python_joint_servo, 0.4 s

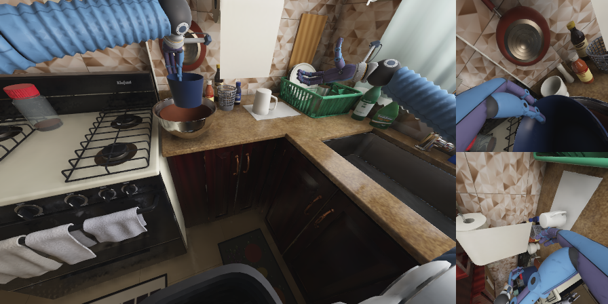R joints -7 85 33 100 150 -45 87, 669 -564 1206, 33 85 41, 70 6 -71, 116, tips 15 -45 127, 23 129 130, 6 129 130, -11 130 126. L joints 115 18 -86 89 61 -91 78, 830 -59 1106, 15 3 -99, -97 -17 -15, 0, tips 16 -32 145, 21 -46 143, 6 -45 141, -10 -39 136. Torso joints 237. Camera 137 -27 1288, 71 -28 -64, -32 -95 5
right.servo_j([-0.128, 1.479, 0.580, 1.746, 2.610, -0.786, 1.524])
right.gripper.move(0.116)
right.move_thumb(0.015, -0.045, 0.127)
right.move_index(0.023, 0.129, 0.130)
right.move_middle(0.006, 0.129, 0.130)
right.move_ring(-0.011, 0.130, 0.126)
left.servo_j([2.007, 0.308, -1.506, 1.545, 1.056, -1.591, 1.364])
left.gripper.move(0.000)
left.move_thumb(0.016, -0.032, 0.145)
left.move_index(0.021, -0.046, 0.143)
left.move_middle(0.006, -0.045, 0.141)
left.move_ring(-0.010, -0.039, 0.136)
torso.move(0.237)

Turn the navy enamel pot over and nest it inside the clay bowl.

right.servo_j([-0.127, 1.479, 0.581, 1.747, 2.609, -0.786, 1.526])
right.move_ring(-0.010, 0.129, 0.126)
left.servo_j([1.976, 0.335, -1.516, 1.593, 1.026, -1.572, 1.401])
left.move_thumb(0.019, -0.064, 0.139)
left.move_index(0.018, -0.025, 0.131)
left.move_middle(0.005, -0.035, 0.136)
left.move_ring(-0.010, -0.037, 0.135)
